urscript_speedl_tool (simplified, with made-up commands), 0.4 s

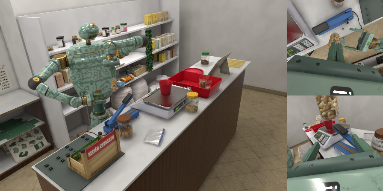R -337 734 1480, 96 4 29, 29 -1 -96, 100. L -249 572 1504, 3 99 -14, -97 0 -25, 2. Base. Camera 942, -2 44 90, 100 5 0

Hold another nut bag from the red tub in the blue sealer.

right: speedl(in_tool([0.000, 0.000, 0.000, 0.00, 0.00, 0.00]), a=5)
right: rq_move(24)
left: speedl(in_tool([0.000, 0.000, 0.000, 0.00, 0.00, 0.00]), a=5)
left: rq_move(255)
set_base([-0.001, 0.001, 0.000])
